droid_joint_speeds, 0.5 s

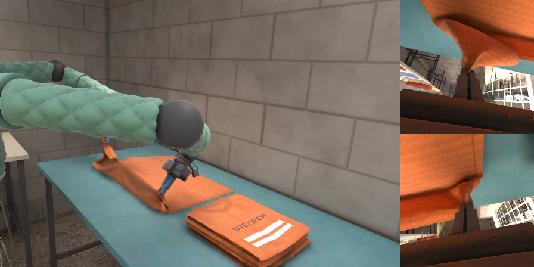R joints 87 52 -109 100 -65 99 -134, 634 -316 880, -67 -1 -74, 0 -100 0, 4. L joints 98 40 -114 103 128 -93 56, 631 165 963, -67 0 -74, 0 -100 0, 4. Torso joints 699. Base. Camera 47 -1157 1343, 66 72 -22, 75 -66 6

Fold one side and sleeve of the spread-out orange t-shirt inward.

[-0.04, -0.12, 0.00, -0.24, 0.12, 0.15, -0.09, 1.00, -0.11, -0.18, 0.00, -0.46, 0.11, -0.22, -0.22, 1.00, -0.007, 0.000, 0.000, 0.000]
